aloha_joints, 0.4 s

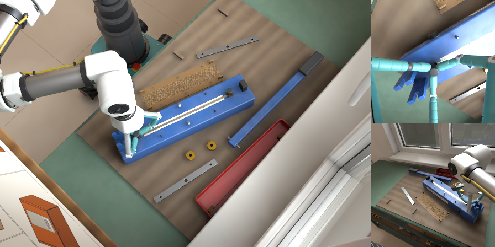R joints 105 84 -92 131 93 -93 46, 450 -395 59, 0 0 -100, 100 2 0, 13, tips 0 -11 166, 11 7 167, -12 7 166. Torso joints 239. Base. Camera 818 -594 1136, -24 27 -93, 82 57 -5
[1.829, 1.472, -1.607, 2.288, 1.626, -1.624, 0.802, 0.07, 0.000, -0.011, 0.166, 0.011, 0.007, 0.167, -0.012, 0.007, 0.166, 0.239, 0.000, 0.000, 0.000]

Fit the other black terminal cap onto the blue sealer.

[1.833, 1.471, -1.602, 2.287, 1.632, -1.631, 0.802, 0.00, 0.000, -0.004, 0.162, -0.001, 0.002, 0.159, 0.000, 0.001, 0.160, 0.239, 0.000, 0.000, 0.000]
